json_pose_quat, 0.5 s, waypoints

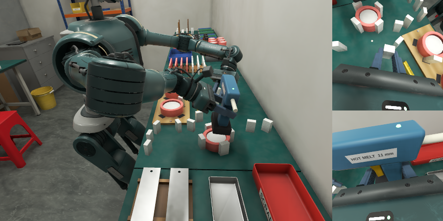R 476 -203 176, 87 -1 -50, -1 -100 0, 58. L 466 18 102, -40 -59 -70, -80 60 -4, 24. Base. Camera 351 -745 513, -12 84 -52, 99 9 -8
{"right": {"position": [0.476, -0.203, 0.176], "rotation": [0.003, 0.866, -0.004, 0.501], "gripper": 0.058}, "left": {"position": [0.466, 0.018, 0.102], "rotation": [0.336, 0.407, -0.828, 0.189], "gripper": 0.024}, "base": [0.000, 0.000, 0.000]}

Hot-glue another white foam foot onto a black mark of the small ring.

{"right": {"position": [0.476, -0.203, 0.178], "rotation": [0.003, 0.865, -0.004, 0.501], "gripper": 0.056}, "left": {"position": [0.467, 0.012, 0.041], "rotation": [0.379, 0.435, -0.787, 0.217], "gripper": 0.023}}
